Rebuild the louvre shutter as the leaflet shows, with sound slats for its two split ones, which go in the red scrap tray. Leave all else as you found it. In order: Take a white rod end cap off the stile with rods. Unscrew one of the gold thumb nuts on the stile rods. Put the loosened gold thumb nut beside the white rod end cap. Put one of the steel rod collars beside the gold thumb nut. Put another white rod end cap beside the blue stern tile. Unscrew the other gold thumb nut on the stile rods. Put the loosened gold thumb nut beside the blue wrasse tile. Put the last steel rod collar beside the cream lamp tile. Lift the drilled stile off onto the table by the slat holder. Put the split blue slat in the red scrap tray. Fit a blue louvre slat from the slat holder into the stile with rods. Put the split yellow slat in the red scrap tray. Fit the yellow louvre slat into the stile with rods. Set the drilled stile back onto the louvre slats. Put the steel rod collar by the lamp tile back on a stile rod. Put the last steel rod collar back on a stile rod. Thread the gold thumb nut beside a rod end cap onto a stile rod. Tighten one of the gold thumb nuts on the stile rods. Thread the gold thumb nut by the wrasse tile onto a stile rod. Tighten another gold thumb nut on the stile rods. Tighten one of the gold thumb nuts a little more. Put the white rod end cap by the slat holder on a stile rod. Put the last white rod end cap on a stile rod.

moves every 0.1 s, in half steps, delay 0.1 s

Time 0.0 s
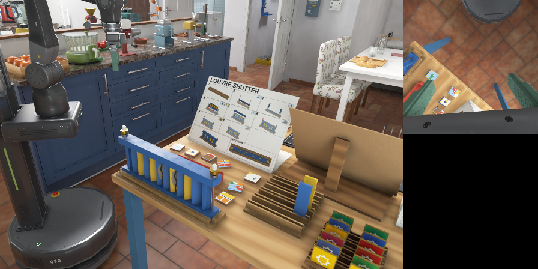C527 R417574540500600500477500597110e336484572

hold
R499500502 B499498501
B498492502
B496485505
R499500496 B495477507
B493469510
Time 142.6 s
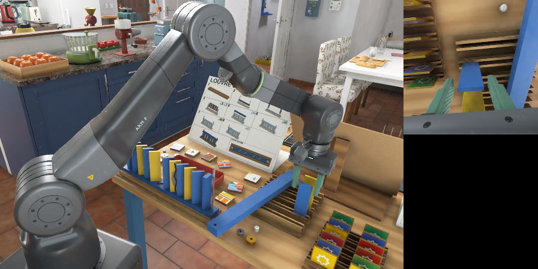C527 R576628421500600500420500561050e500519401

hold
hold
R498498499501500498494
hold
hold
hold
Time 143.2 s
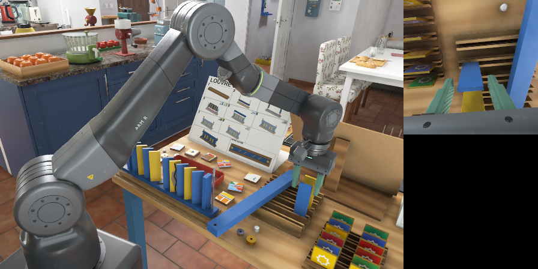C527 R576627421500600500420500561044e500519401

R496498499500500500494
hold
R498498499500500500494
R498498499
R498498499500500500494
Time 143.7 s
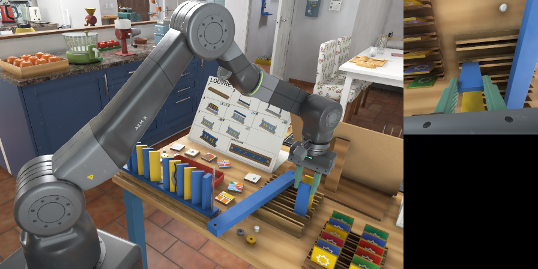C527 R576627421500600500420500561035e500519401

hold
R496488499500500500494
R496468499
R496452499
R492446500500498500500
R476444506500494500500
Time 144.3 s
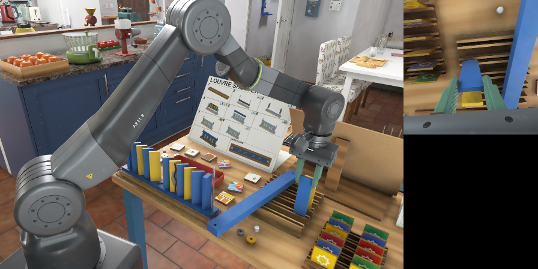C527 R575619421500600500420500560035e497515400

R451442514500490500500
R430442520500488500500
R415446525500486500500
R406454526500482500500
R401458527499478502500
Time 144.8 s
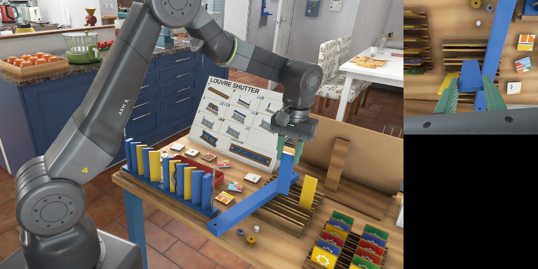C527 R556604427501600500413501549035e479502398

R401462529499478502500
R401464529500478500500
R401466529500476500500
R399468529501476502500
R399470529501476502500
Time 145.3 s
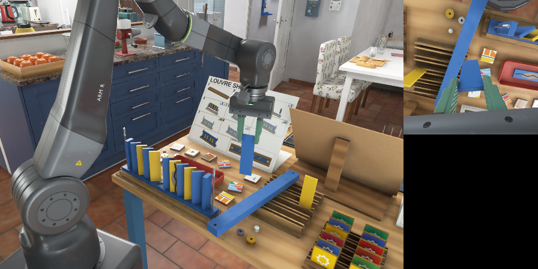C527 R529595435500600500404500529035e459492393

R399472529499474502500
R397474530500474500500
R397476530500476500500
R399478529499478502500
R398482531501478502500
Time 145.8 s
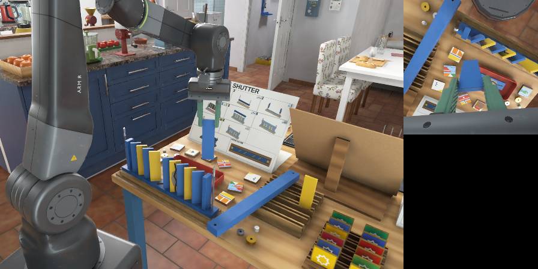C527 R501588443501600499400501506035e443487386

R397486530501480502500
R397490530499482502500
R403500528499484502500
R417510525502486501500
R439526519502490501500
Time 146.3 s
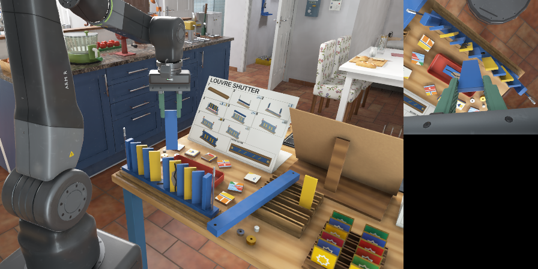C527 R473588452501600500401501488035e434485381

R466546511
R486566507499498502500
R496580501
R498586499
R500586500
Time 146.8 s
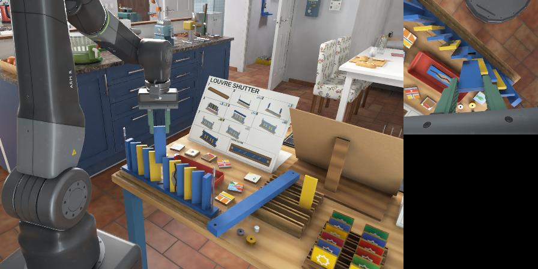C527 R470606453500600500401500486035e436487391

R501574498
R501556498
R499534498
hold
hold
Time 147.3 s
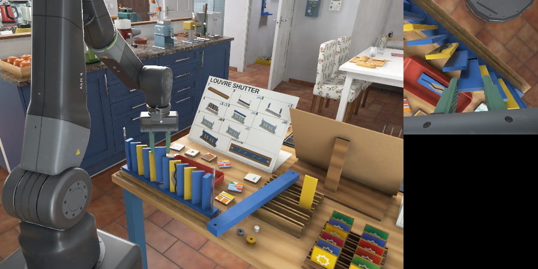C527 R470619453500600500401500486035e439491401

R501498498
hold
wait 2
R500500500
hold
hold
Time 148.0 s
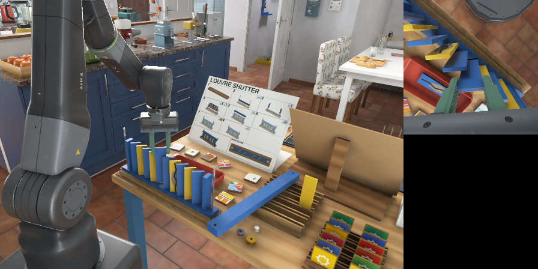C527 R470619453500600500401500486035e439491402

R501498498
hold
R501500498
R501506498
R501512498
R501514498
R501512498
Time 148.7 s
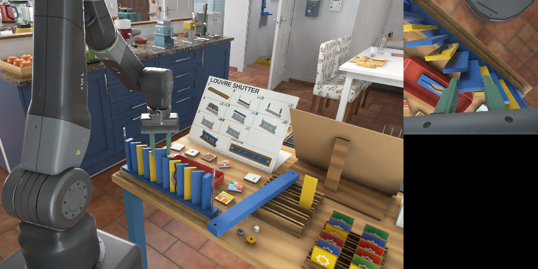C527 R471621453500600500401500486035e439491403

R501508498
hold
hold
hold
R499504498
R499510498
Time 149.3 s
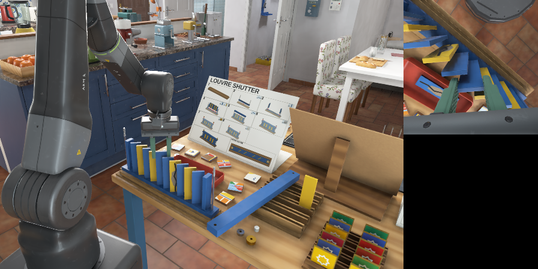C527 R471623453500600500401500486035e440492404

R501512498
R501510498
hold
hold
R498500499
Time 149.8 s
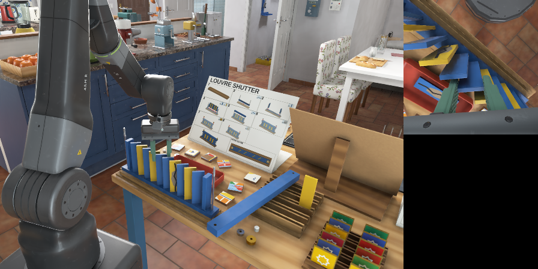C527 R471625453500600500401500486035e440493406

hold
hold
R501500498
hold
hold
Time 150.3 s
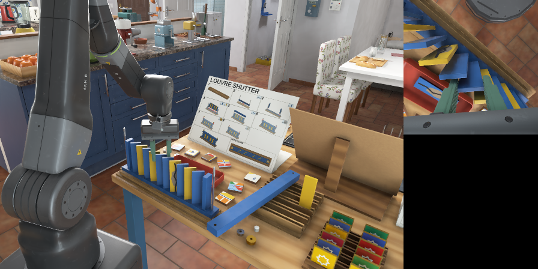C527 R471625453500600500401500486035e440493406

R501502498
hold
hold
R501502498500500500513
hold
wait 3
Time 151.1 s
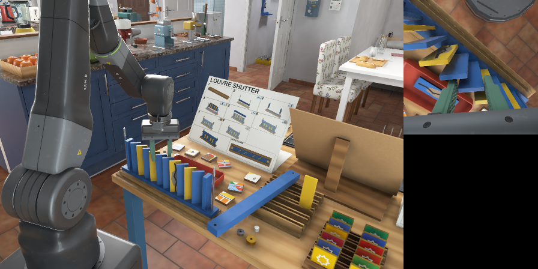C527 R471626453499600500401499486048e441493407

hold
R499486498
R499466498
R503456497
R508458492
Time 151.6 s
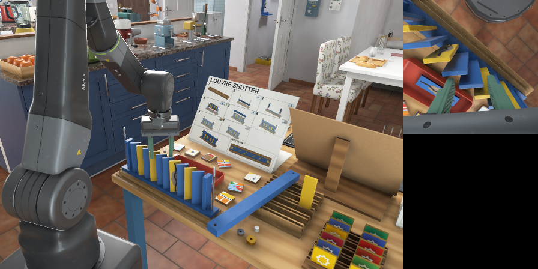C527 R471620452500600500401500486048e439491402

R524468482
R545480464
R552492460
R542504466
R527508478
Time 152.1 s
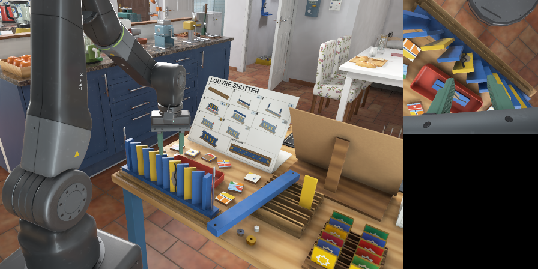C527 R481616445499600500401499486048e442489396

R511506491
hold
hold
hold
hold
hold
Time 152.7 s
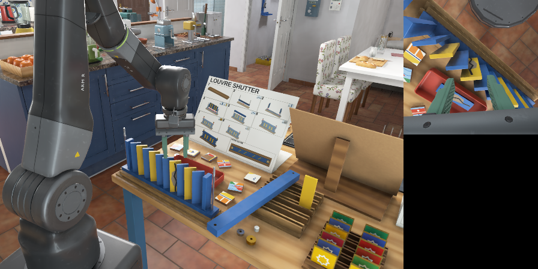C527 R483616444500600500401500486048e443489396

R498498499
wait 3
R500516500
R498534499
R498540499
R498536499
R501522498
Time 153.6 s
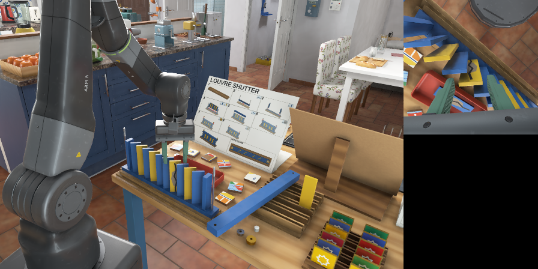C527 R482623444499600500401499486048e446492402

hold
hold
R498498499
R498498499500500500497
hold
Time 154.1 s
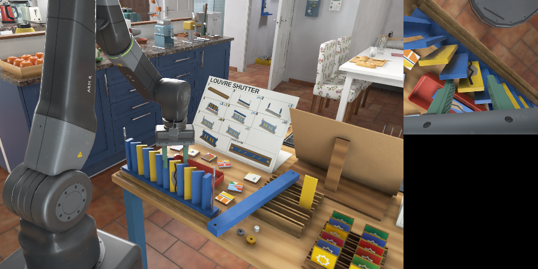C527 R482625444499600500401499486048e446492403

hold
hold
R501500498501500498497
hold
R498500499500500500497
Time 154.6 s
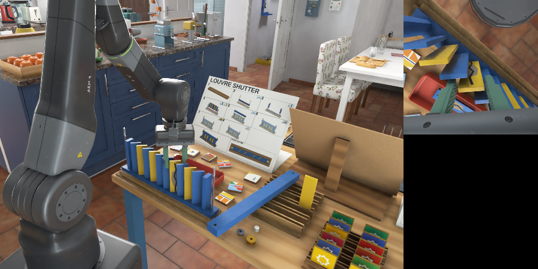C527 R483625444500600500401500486042e446492403

hold
R499498498500500500497
R499498498
R499498498500500500497
R500500500
R500496500
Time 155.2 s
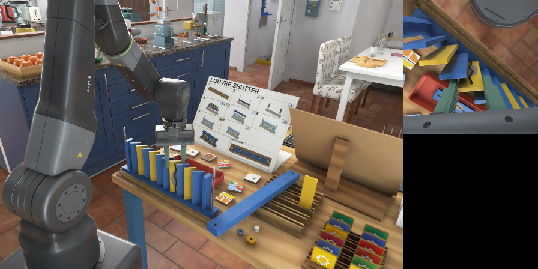C527 R482625444500600500401500486035e446492403

R500482500
R499466498
R499444498
R500426500
R500410500
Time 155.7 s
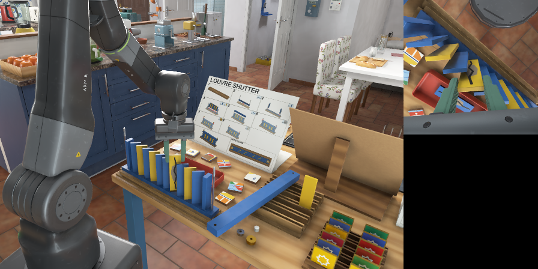C527 R483616444500600500401500486035e442488394

R498398499
R498398499
R501408502498498499500
R507432514494492500500
R512458532488484499500
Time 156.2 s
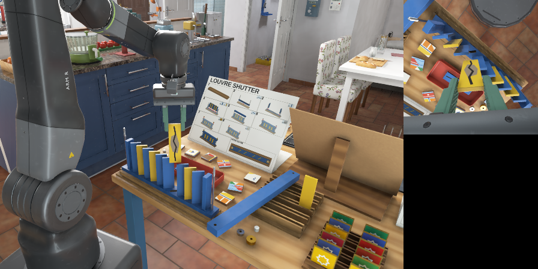C527 R483590444501600499401500485035e435485380

R520490555483472495500
R528518574479462494500
R532544579473456491500
R533560575471450486500
R529572568472446480500
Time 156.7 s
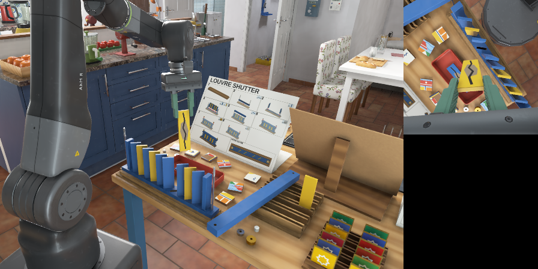C527 R490593462510598480411499454035e443493407

R527580559475448479500
R523586546480454480500
R518586534484460481500
R511570520489472487500
R506548508496484491500
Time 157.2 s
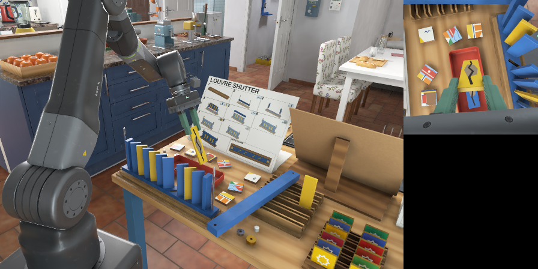C527 R496615476537588470439499421035e444507430

R502524499499492496500
hold
hold
R501500498502500501500
hold
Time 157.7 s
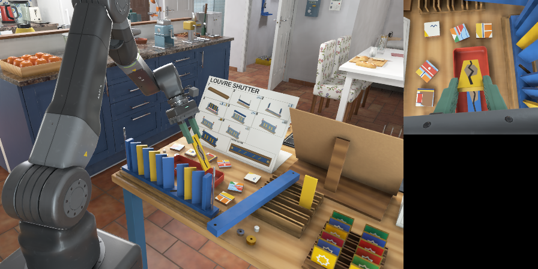C527 R497620476541587471443499418035e444508431

hold
R501514498
R501532498
R501544498
R496546499502502501500
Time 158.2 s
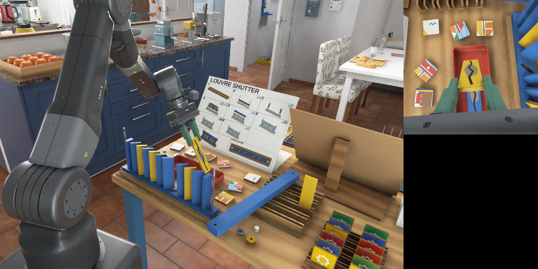C527 R497626476541587471443500418035e445511435

R483538508505502505500
R470530519508500510500
R465530524512500516500
R465536522515500521500
R472538517515500521500
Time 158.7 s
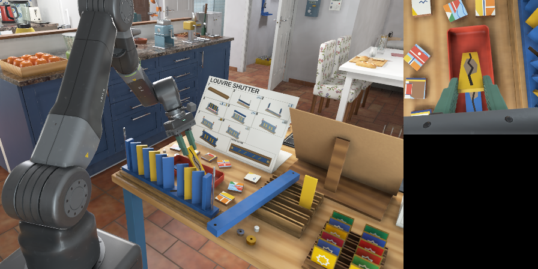C527 R490636481531593478442500418036e445514438

R477538515515500521500
R480538513515500523500
R483540510517500523500
R485540508517500521500
R488540507515500521500
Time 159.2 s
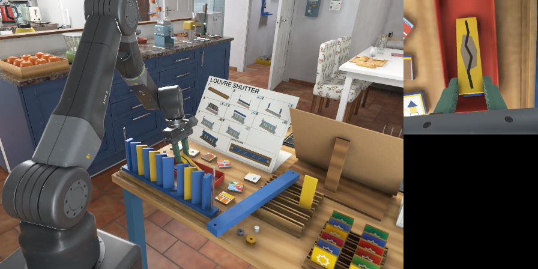C527 R485648485512599492442500418036e448517441

R491538504513500520500
R496534501512500516500
R498518499
R498504499
R498502499499500502500
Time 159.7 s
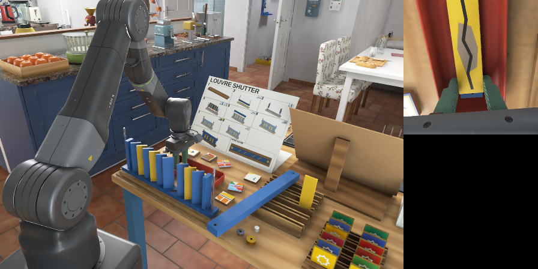C527 R483654486501600500442501418036e452520442

hold
hold
R499502498500500500515
hold
hold
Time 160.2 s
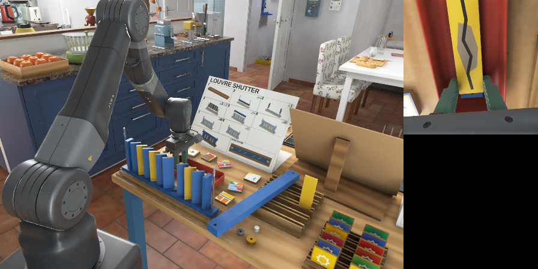C527 R483654486501600500442500418046e452520442

hold
R501494498
R501478498
R501460498
R503450495500502500500
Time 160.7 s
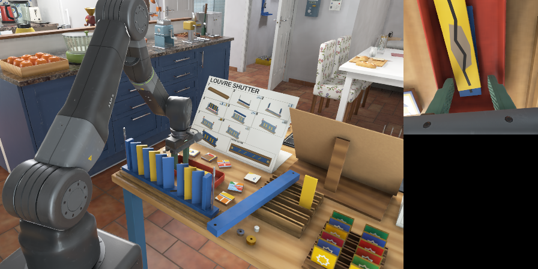C527 R483650486500600500442500418051e452517440

R513448491499506502500
R534446480500514500500
R556444468500522500500
R570448457500530500500
R579452453500534500500
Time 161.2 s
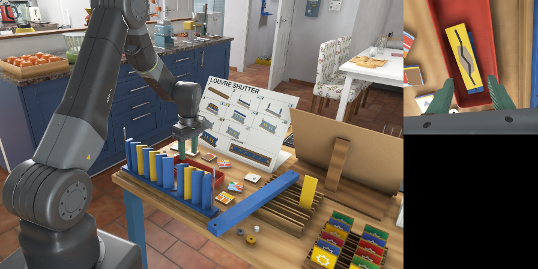C527 R495636479500600500429500429051e456509429

R584458450500538500500
R586462449500542500500
R586464449498544499500
R586466449498546499500
R586468449500548500500
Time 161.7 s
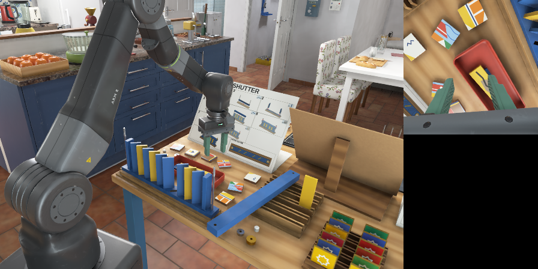C527 R519625465499600500407499463051e466506419

R588470449501550498500
R589472447499550498500
R587474447498548499500
R587476447500548500500
R589478447500548500500
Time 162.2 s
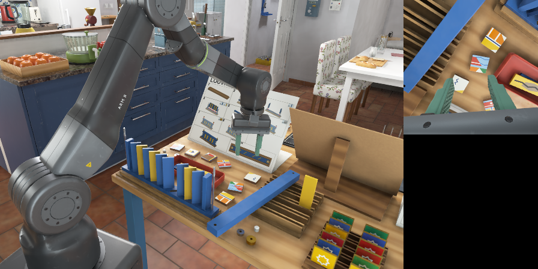C527 R544618451499600500400499509051e478508412

R589480447501546498500
R589482447499544498500
R589484447498540499500
R589490447500536500500
R584498448501532498500
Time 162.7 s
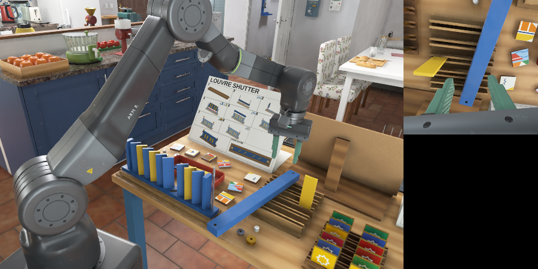C527 R569614437499600500412499548051e492514406

R577506454501528498500
R554516467500520500500
R533520478500512500500
R513512489499506498500
hold
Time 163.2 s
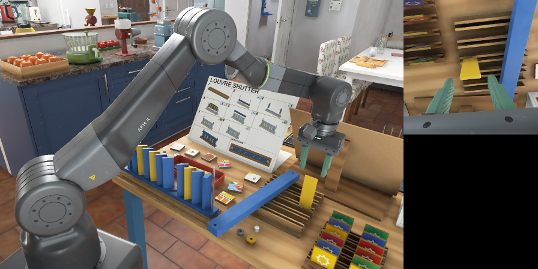C527 R583618429500600500422500562051e501522404

hold
R498498499
R498500499
R498510499
R496520499500498500500
R496528501
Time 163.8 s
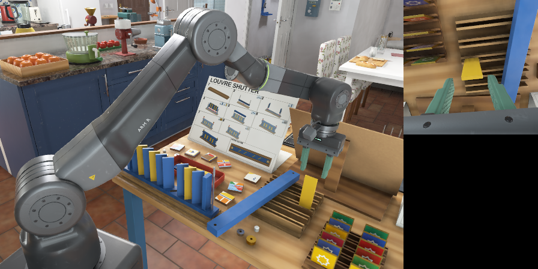C527 R583620429500600499422500562051e502523405

R498530501502498501500
R498528499
R496522499500498500500
R496512499
hold
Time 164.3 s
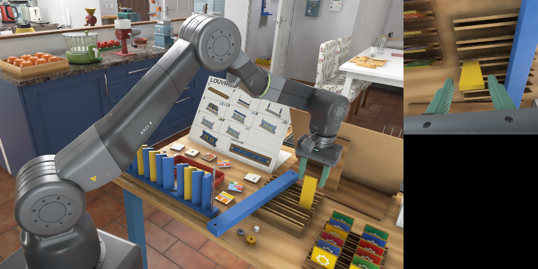C527 R583627429499600500420500561051e504526406

hold
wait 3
R496496501
hold
hold
hold
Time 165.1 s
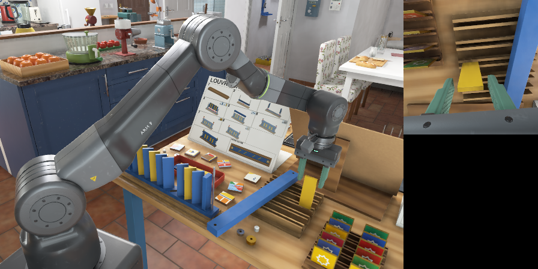C527 R582627429500600500420500561051e504525406

R499498498500500500494
hold
hold
hold
R498498499501500498494
hold
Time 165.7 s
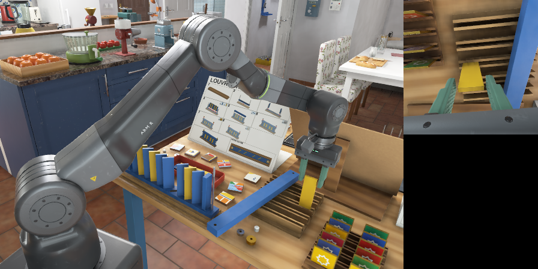C527 R583627429500600500420500561038e504525406

R496498499500500500494
hold
R498498499500500500494
hold
R496488499
R496468499
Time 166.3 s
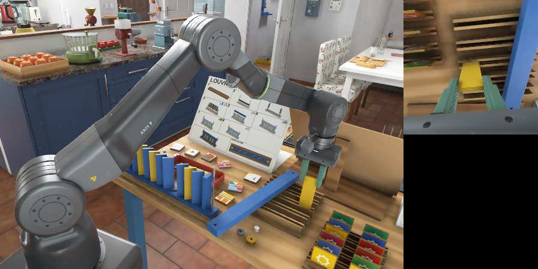C527 R583627429500600500420500561035e503525405

R494450500500498500500
R491442502
R474440503500494500500
R447438506500490500500
R423440508500486500500
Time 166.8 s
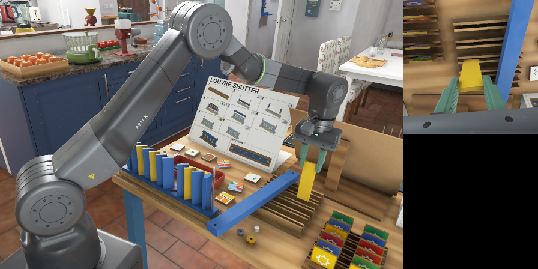C527 R574610431500600500417500556035e495516403

R410444511500482500500
R401452513500478500500
R399456514499476502500
R397458514499476502500
R397462514500476500500
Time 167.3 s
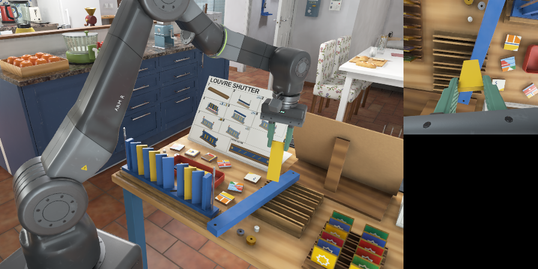C527 R550599434500600500408500539035e474500399

R395464513500474500500
R394466515499472502500
R394470515499472502500
R392472514499474502500
R392474514500474500500
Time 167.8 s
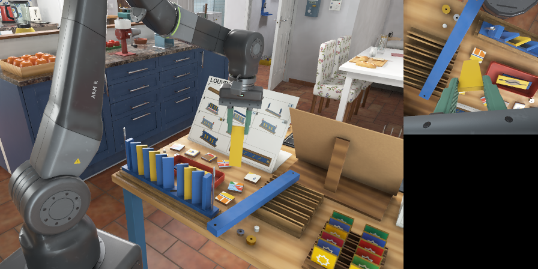C527 R519590439500600499401500512035e453490391

R392476514502474501500
R392482514501476502500
R392486514499478502500
R399494514499482502500
R410504513500486500500
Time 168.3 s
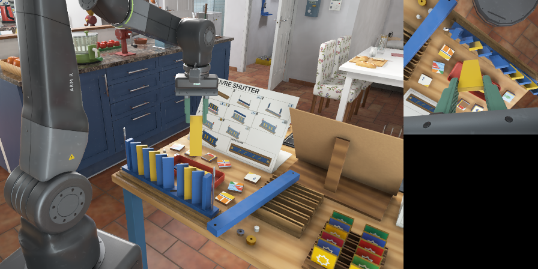C527 R493586442500600500400500492035e438485381

R433524511500490500500
R459546506501494502500
R482566504
R496580501
R500586500500500500500
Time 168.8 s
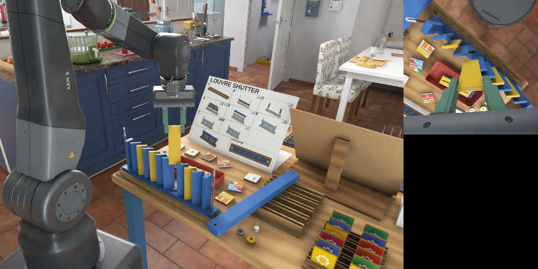C527 R482600444500600500401500487035e438486385

R501586498
R499576498
R498558499
R498534499
R501514498
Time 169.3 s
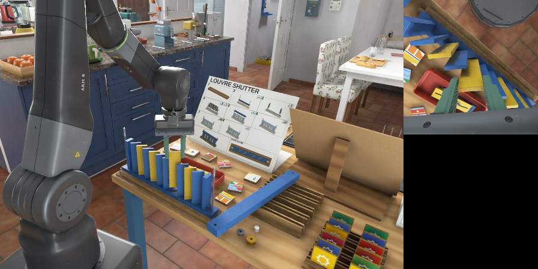C527 R482619444500600500401500487035e443490398

hold
hold
R498498499
R500502500
R502508501
R502514499
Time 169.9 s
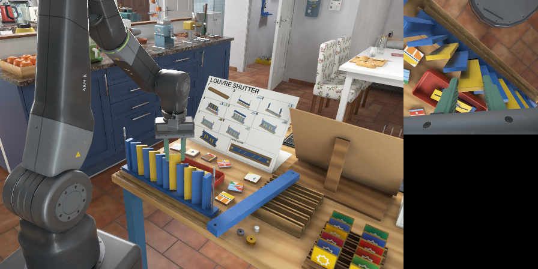C527 R483620444500600500401500487035e444490399

R501514498
R498510499
R498504499
hold
hold
hold
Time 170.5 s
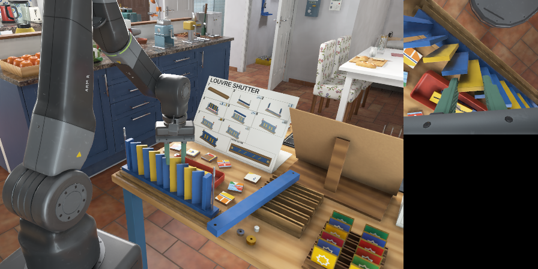C527 R483622444500600500401500487035e445491401

hold
R501500498
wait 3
R500504500
R500510500
R500514500
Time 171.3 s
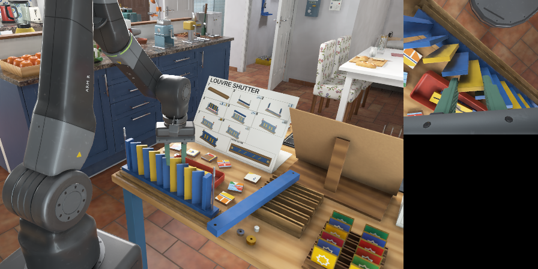C527 R483624444500600500401499487035e446492402

R501512498
hold
hold
R498502499501500498523
hold
